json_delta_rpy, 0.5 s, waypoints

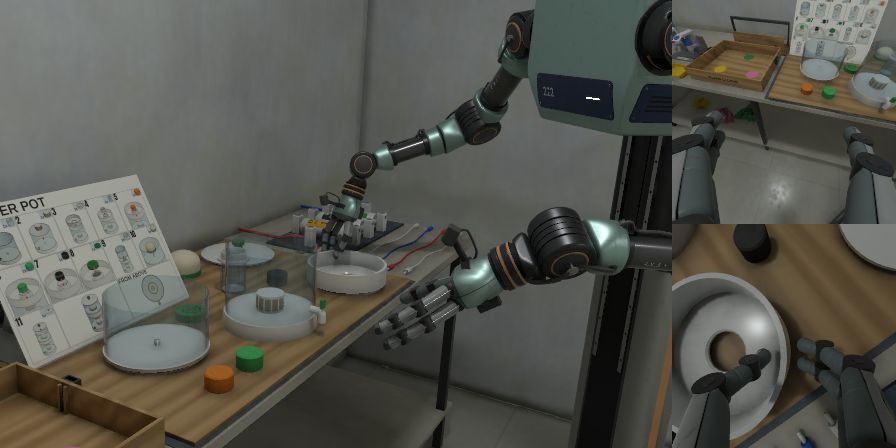R 418 -501 62, 35 19 -92, 17 -98 -13, 28, tips 0 -23 145, 12 22 146, -12 22 146. L 565 294 232, 71 -44 -55, -54 -84 -2, 126, tips 0 75 145, 12 -74 147, -12 -74 147. Base. Camera 921 1100 597, -29 -92 -27, -96 29 5

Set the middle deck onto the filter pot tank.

{"right": {"position": {"x": -0.1, "y": -0.6, "z": -11.1}, "rotation": {"roll": -0.1, "pitch": 0.0, "yaw": 0.0}, "grip": 0.11, "thumb": {"thumb_x": 0.0, "thumb_y": 7.7, "thumb_z": 0.0}, "index": {"index_x": 0.0, "index_y": -7.5, "index_z": 0.0}, "middle": {"middle_x": 0.0, "middle_y": -7.5, "middle_z": 0.0}}, "left": {"position": {"x": -0.2, "y": 0.1, "z": 0.1}, "rotation": {"roll": 0.0, "pitch": -0.1, "yaw": 0.0}}, "base": {"forward": 0.0, "left": 0.1, "turn_left": 0.0}}
